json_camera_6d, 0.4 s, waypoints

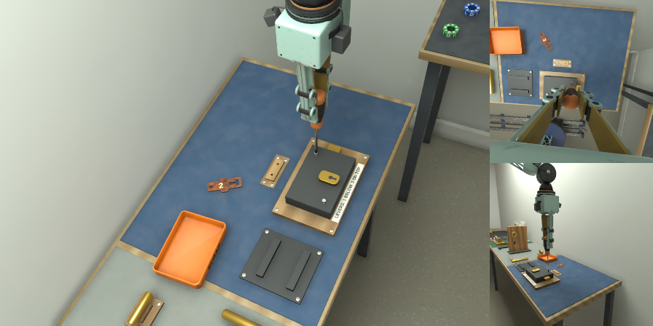R 138 -116 1008, 12 57 82, 52 -74 44, 32. Camera 990, -13 -56 -82
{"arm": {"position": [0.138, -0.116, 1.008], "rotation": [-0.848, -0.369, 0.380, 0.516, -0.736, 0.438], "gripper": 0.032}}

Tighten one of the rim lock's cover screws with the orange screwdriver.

{"arm": {"position": [0.137, -0.120, 1.003], "rotation": [-0.961, -0.137, 0.242, 0.249, -0.810, 0.531], "gripper": 0.000}}
